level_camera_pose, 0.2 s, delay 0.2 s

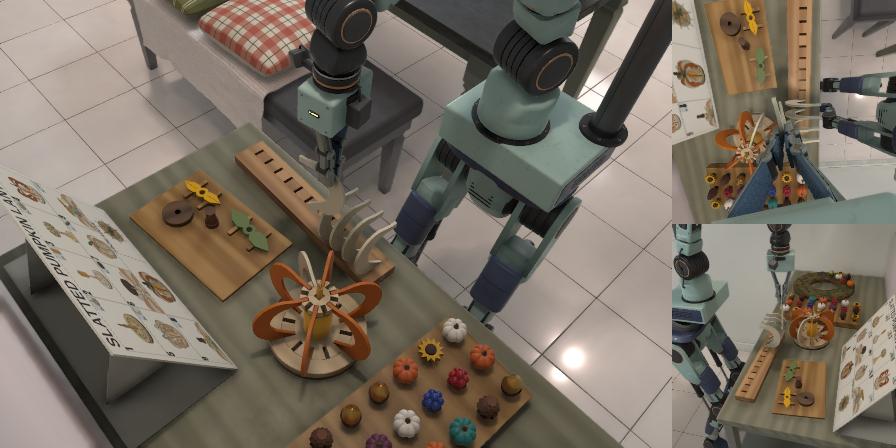R 28 686 637, 0 100 0, 58 0 81, 4. Base. Camera 939, 4 79 61, 100 -6 0
R507672409500600500558500581004 B500500500

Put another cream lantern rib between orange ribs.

R509669404500600500531500595000
